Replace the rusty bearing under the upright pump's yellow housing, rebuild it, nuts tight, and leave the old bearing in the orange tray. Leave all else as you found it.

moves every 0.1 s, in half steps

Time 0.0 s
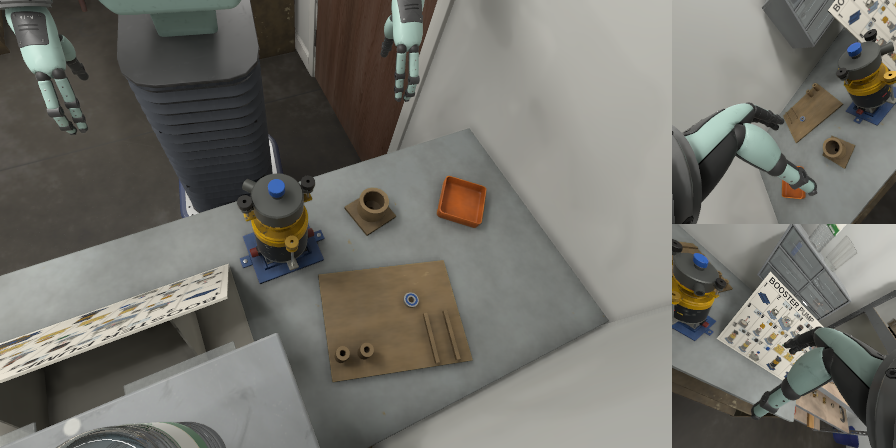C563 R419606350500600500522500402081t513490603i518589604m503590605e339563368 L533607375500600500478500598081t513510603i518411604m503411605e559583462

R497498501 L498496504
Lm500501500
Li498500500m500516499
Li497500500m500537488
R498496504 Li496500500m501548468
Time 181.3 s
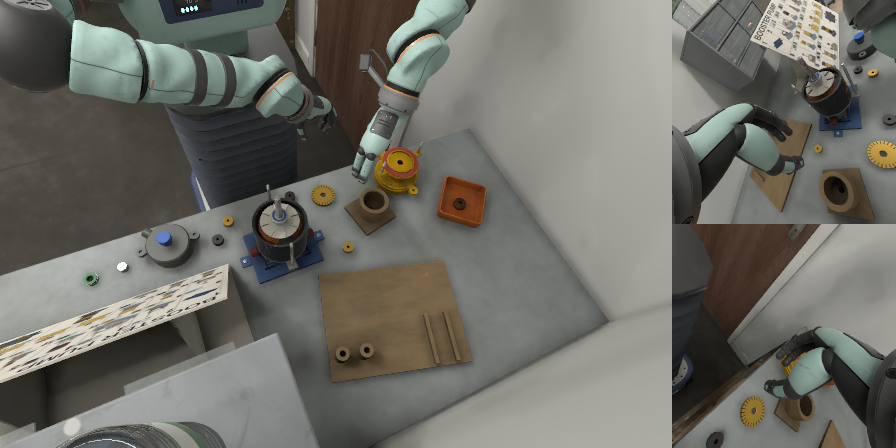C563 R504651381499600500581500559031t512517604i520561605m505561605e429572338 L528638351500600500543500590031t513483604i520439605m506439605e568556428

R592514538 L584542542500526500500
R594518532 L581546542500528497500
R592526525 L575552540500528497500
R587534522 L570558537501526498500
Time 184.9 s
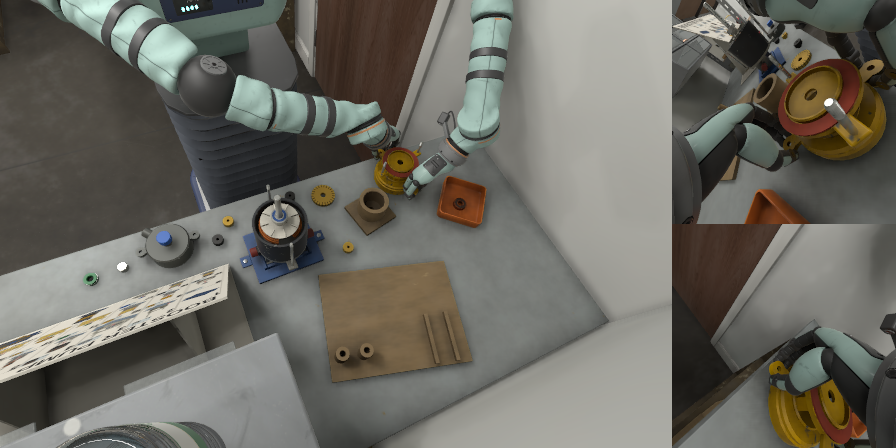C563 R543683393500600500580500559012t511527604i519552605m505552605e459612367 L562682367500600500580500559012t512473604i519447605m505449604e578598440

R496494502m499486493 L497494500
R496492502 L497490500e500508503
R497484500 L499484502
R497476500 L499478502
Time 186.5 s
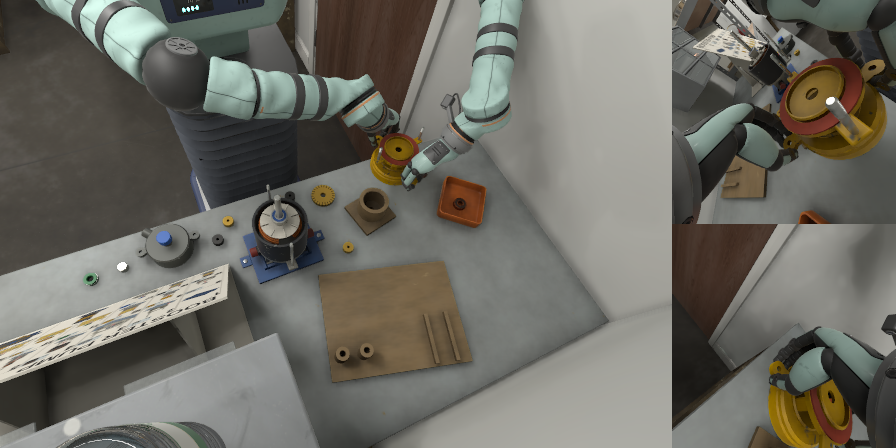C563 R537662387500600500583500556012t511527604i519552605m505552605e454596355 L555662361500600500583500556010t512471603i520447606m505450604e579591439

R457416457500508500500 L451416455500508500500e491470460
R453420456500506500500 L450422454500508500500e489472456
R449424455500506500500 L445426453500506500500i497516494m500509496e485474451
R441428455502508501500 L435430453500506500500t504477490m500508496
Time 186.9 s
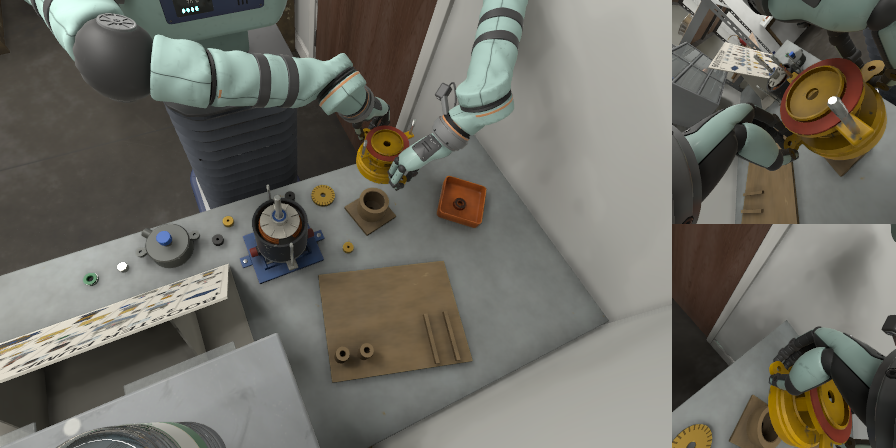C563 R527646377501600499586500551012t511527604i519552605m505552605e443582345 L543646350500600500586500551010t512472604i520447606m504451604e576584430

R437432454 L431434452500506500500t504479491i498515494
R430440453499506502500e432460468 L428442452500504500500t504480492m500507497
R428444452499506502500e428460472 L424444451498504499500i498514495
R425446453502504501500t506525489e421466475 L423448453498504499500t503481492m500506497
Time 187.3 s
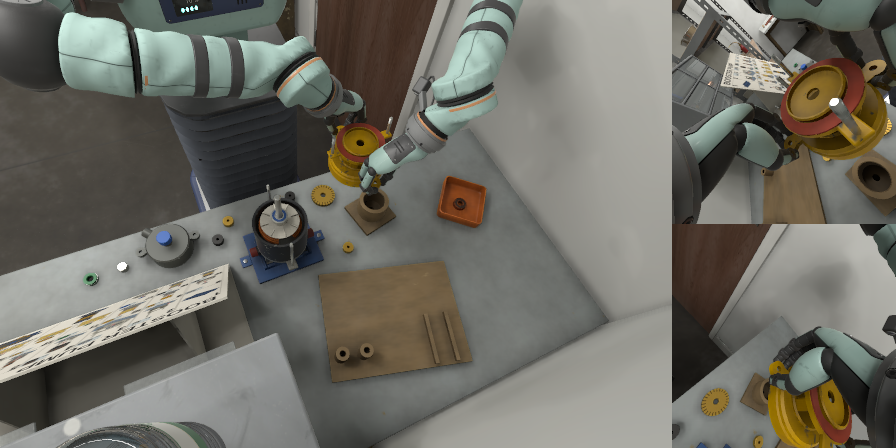C563 R513634367501600500588500548012t511527604i519552605m505552605e427571337 L528634338501600500588499548010t512472604i522447606m504452604e571579418

R425448453502504501500e419474478 L423450453499504502500t503481493
R424452451499506502500 L421452452499504502500
R424454451 L419454451500504500500e447484434
R422456450500504500500 L417458451498504499500m500505498e442482438
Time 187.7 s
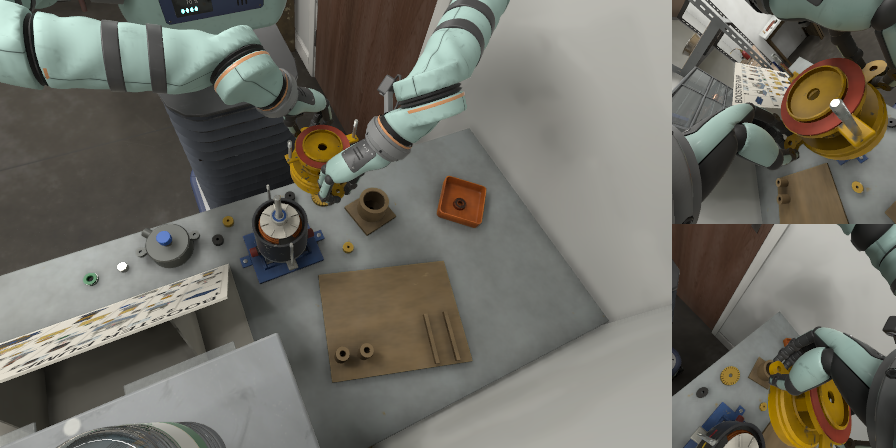C563 R496624356501600499589500545012t511527604i519552605m505552605e408566333 L510624327500600501589500545010t512472604i521447606m504452604e561575404

R422464450502506501500 L418464452497506500500e439494438
R427480454 L426480455e442516440
R441498459499504502500 L439498461500502500500t503482493
R462524474 L462526474500502500500
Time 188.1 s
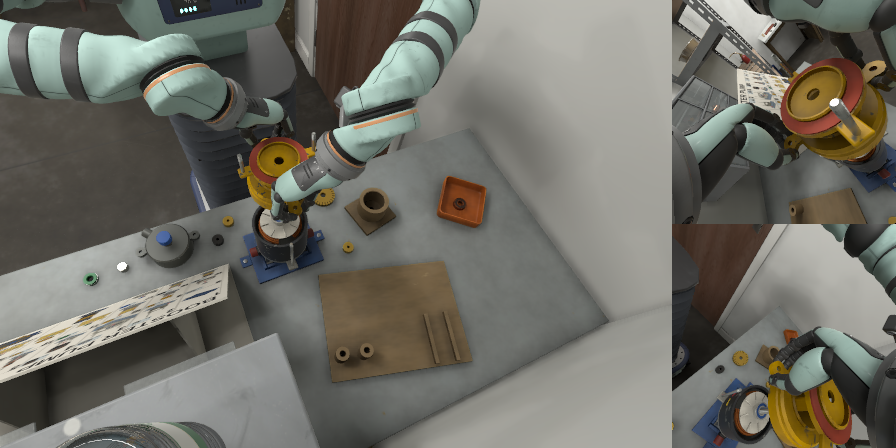C563 R482622346501600500591500543012t511527604i519552605m505552605e391566333 L495622317500600501590499543010t512472604i521447606m504451604e549575392

R481542488 L481544488497504500500
R495546496500502500500 L496548499
R499540502 L500542503
R499522504 L501524506
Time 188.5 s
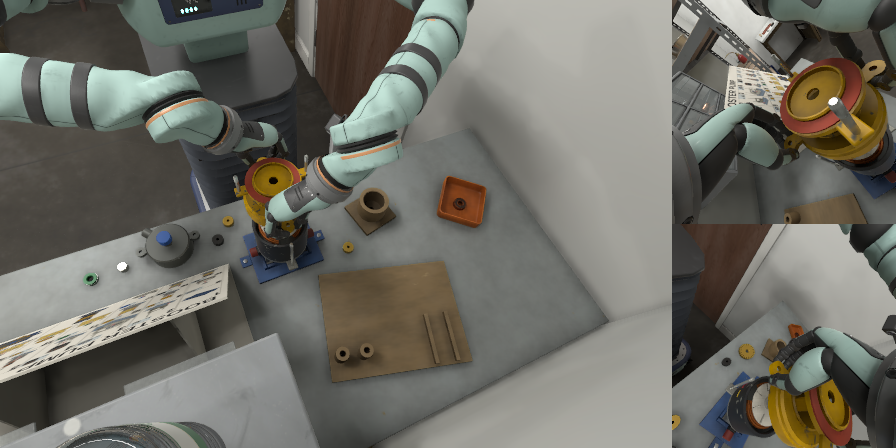C563 R481633345501600500591500542012t512527604i519552605m505552605e389572331 L494632316500600500591500541010t512472604i521447606m504451604e546582389

hold
hold
R499494502
R500496500 L502498504
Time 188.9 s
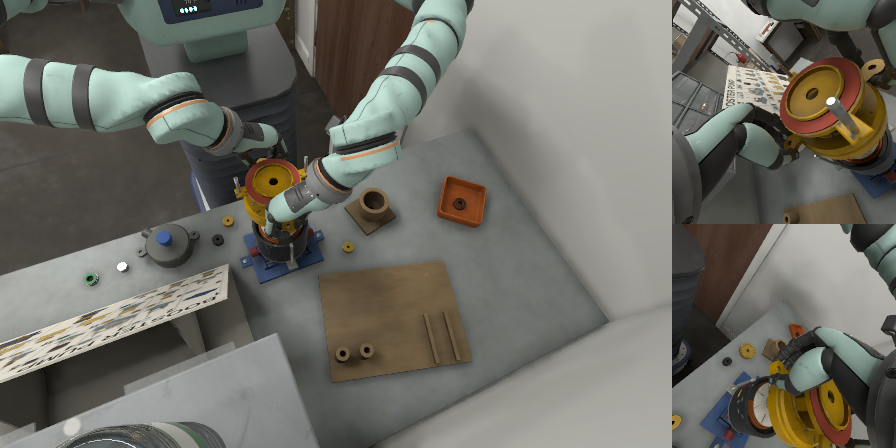C563 R481633345501600500591500542012t512527604i519552605m505552605e389572331 L494632316500600500591500542010t512472604i521447606m504451604e547582390

R500506500 L502508501
R500518500 L502518501
R500534500 L500534503
R500546503 L499546504
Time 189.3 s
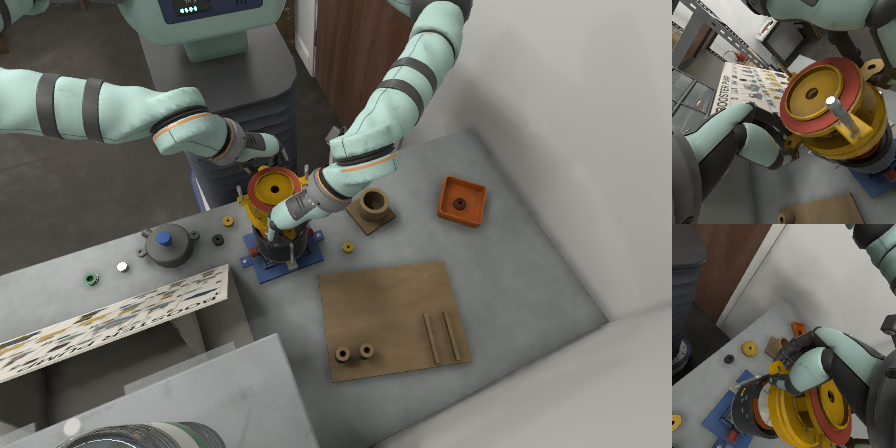C563 R481639345501600500591500542012t511527604i519552605m505552605e390575330 L494639316500600500591500542010t512472604i521447606m504451604e547585389

R499544502e512522494 L499546504e494526495
R499536502 L499536504
R498524503 L499526504
R498516503 L499518504
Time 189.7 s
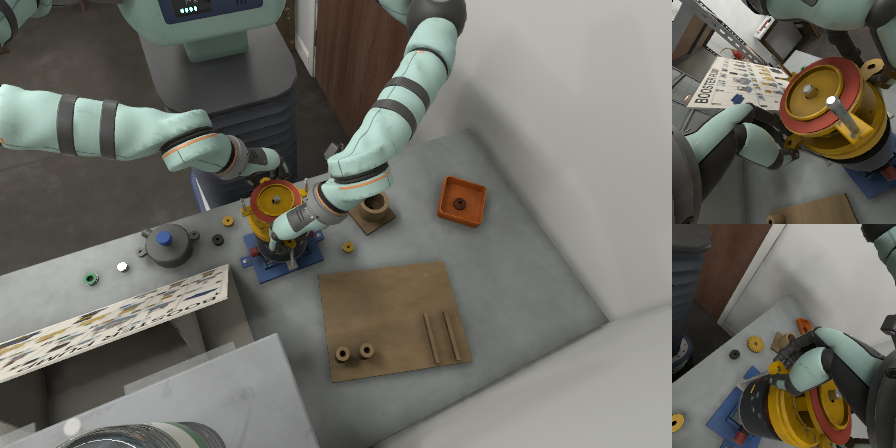C563 R481647345501600500591500542012t511527604i519552605m505552605e391579330 L494647316500600500591500542010t512472604i521447606m504451604e546590389

R500512503 L499512504
R500510503 L499510504
R499510502 L499510504
R497510500 L499510502t503483493i496515494m501504498
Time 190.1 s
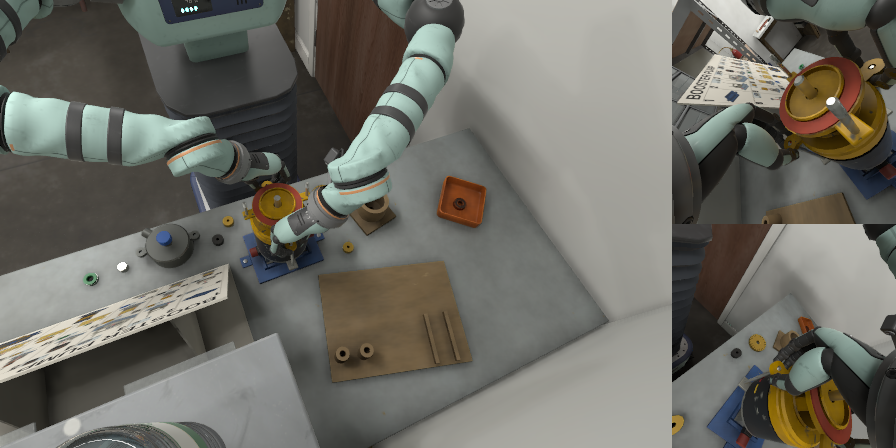C563 R481650345501600500591499542012t511527604i519552605m505552605e392581329 L494650316500600500591500542010t512472604i521447606m504451604e546592389

R497508500 L498508503
R497510500 L499510504
R497512500 L500512503t504479491i497515494m500505497
R497512500 L499512502t504475490i497517494m500507497
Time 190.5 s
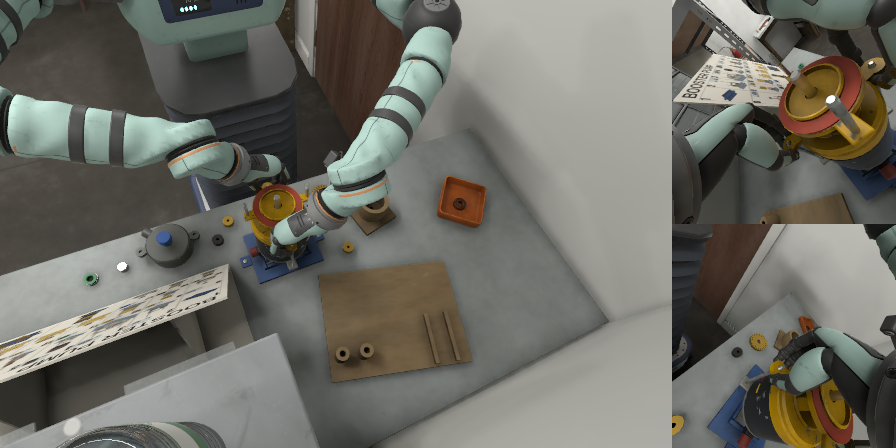C563 R481652345501600500591499542012t511527604i519552605m505551605e392583329 L494652316500600499591500542010t512473604i519447605m505452603e546594389

Lt505474489i497517493
Lt505474488
Li498518493
Rt507526489m500486493
Rt505520493i499490497m500489495 Lt504480492i499514495m500505498
R497504500t502507498i500497499m500496499 L500502503t501493498i500505498m500502499
R497498500t500499500i500501500m499500500 L500498503t500501500i500499500m500499500
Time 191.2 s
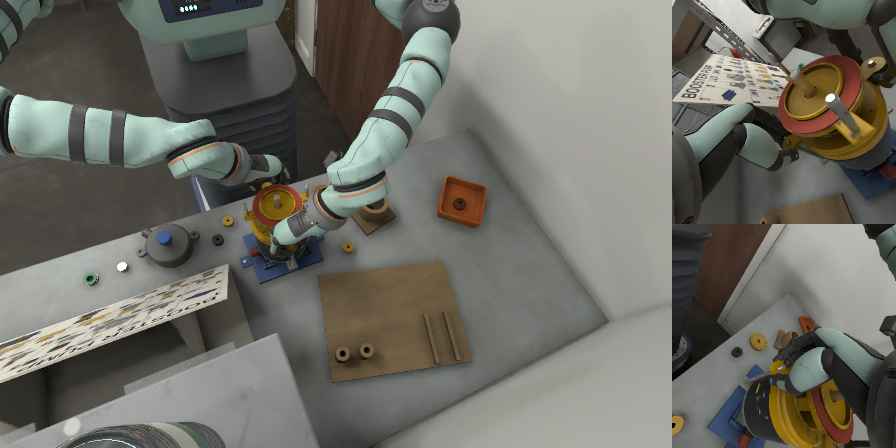C563 R481652345501600500591499542012t511527604i520552605m505552605e392583329 L494652316500600499591500541010t511473604i519447605m505452603e546594388

R497498500t500499500i499501500m499501500 L500496503t500501500i499499500m500499500
R497494500t500498500i499502500m499501500 L499494504t500502500i499498500m500498500
R496474502499502502500t500498500i499502500m500502500 L499474504500498500500t500502500i499498500m500497500
R488454503497504500500t500494500i500505500m500505500 L499448504502494501500t500506500i500495500m500493501
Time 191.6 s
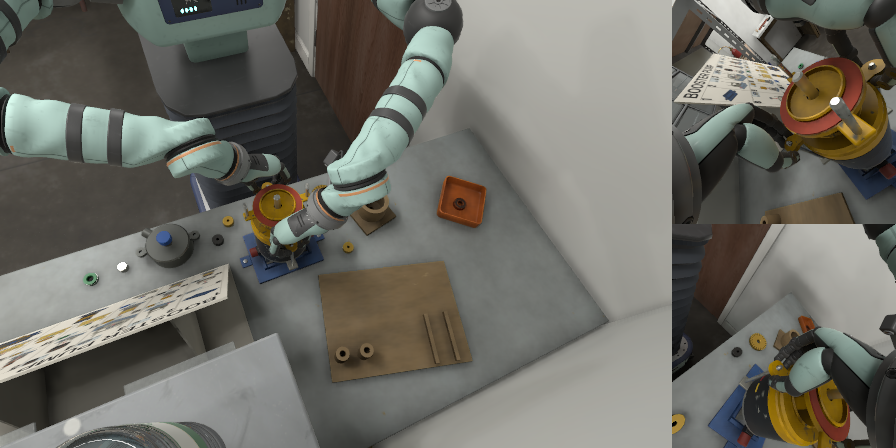C563 R481650345500600500591500541018t511524604i519555605m504555606e392581329 L494650316500600500591500542016t511475604i518444605m505450603e546592389

R465454506496506499500t501489500i500512499m500512499 L504428508503490502500t501511500i501489500m500485501e506454505
R443470509494508498500t501489500i501511500m501512500 L511424511506488502500t501512501m500486502
R431494508494510498500m501508500 L523442515506488502500i501493500
R432516506494510498500t501496500e438492515 L535468520503490502500i501498500
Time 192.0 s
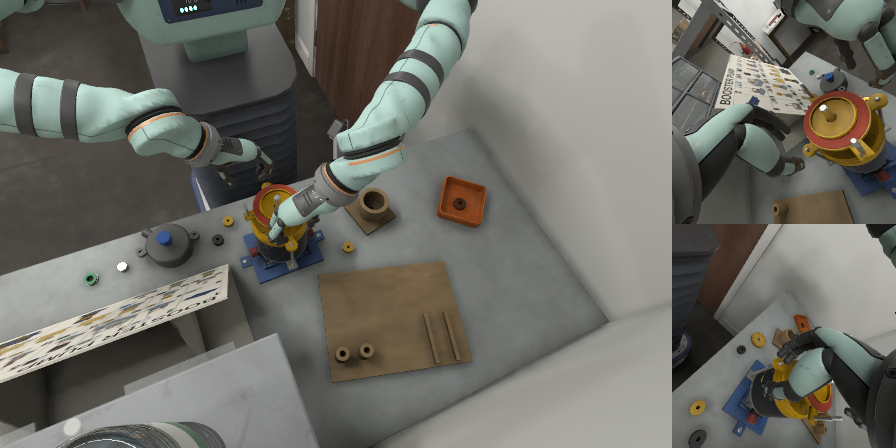C563 R470644346502600495593500536040t512514604i520566605m505566605e380575332 L497636318498600503587500550039t512486605i519434606m505435605e550583392

R445536503494508498500 L549500525503490502500m500498500
R458554503493508500500 L557528531505486504500
R469576504491510498500 L560552534506484505500
R477592507490512497500 L558564532506484505500
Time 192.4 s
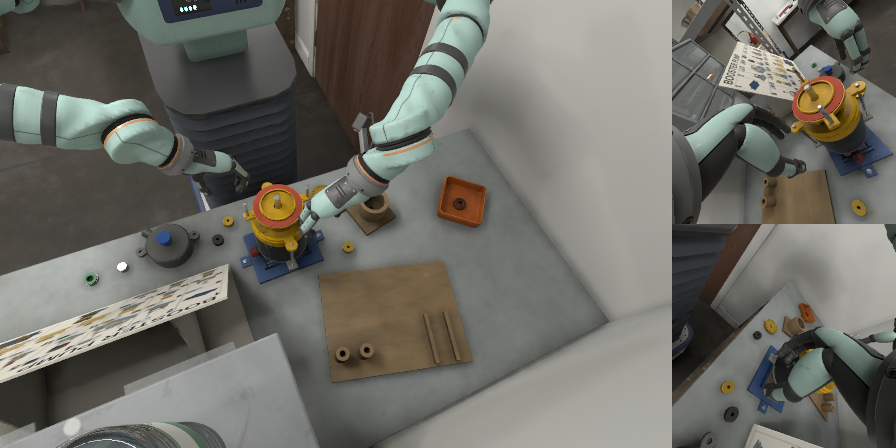C563 R460656345503599489596500529042t512512604i520567605m505567605e372580334 L509641324495600506581500558042t512488605i520434606m505433605e559585400

R485600506490514497500 L554574529506484505500e526534528
R489600504490514497500 L546580525505484504500
R493582502491510498500 L539584522505482504500
R499558502493506500500 L531588519506482505500
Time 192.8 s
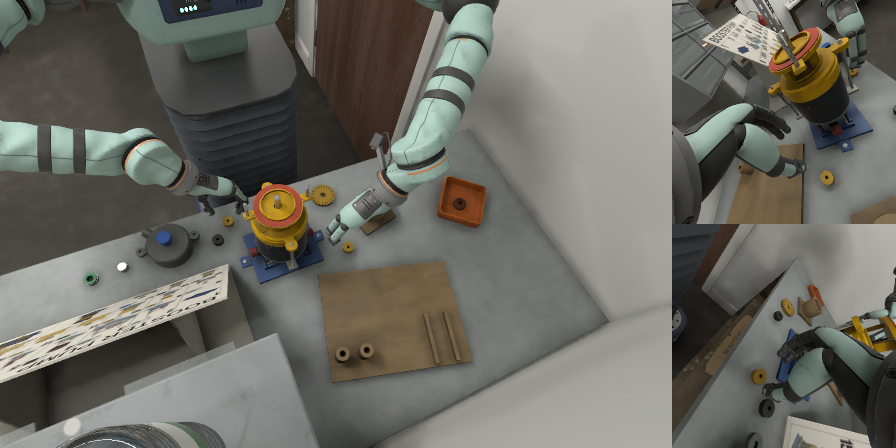C563 R457677346503598483598500519042t512512604i520567605m506567605e369600334 L519659329491599509573501568042t512488605i520434606m505433605e564594406

R500530503 L522592514506482505500
L513590510505484504500
L505570506503488502500e488544496
R499498502 L502548504e489530494
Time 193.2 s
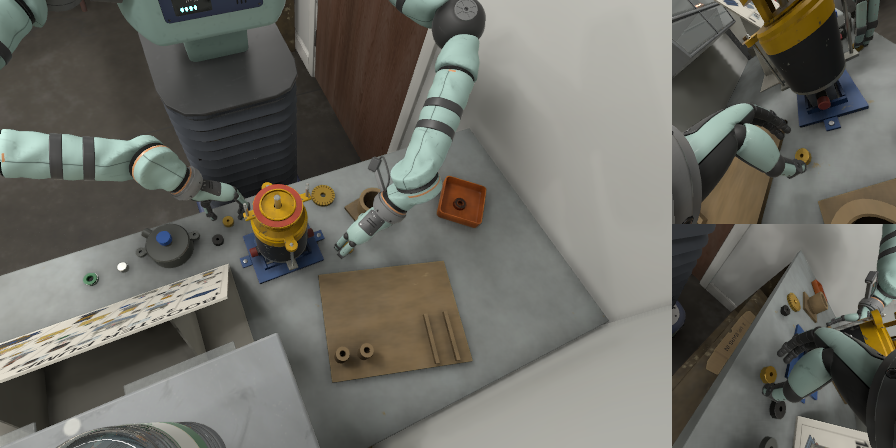C563 R457682346503598481598500518042t512512604i520567605m506567605e369604335 L523678331486598512564500576042t512488605i520434606m505433605e563605407

L499524502500498500500
hold
hold
hold
hold
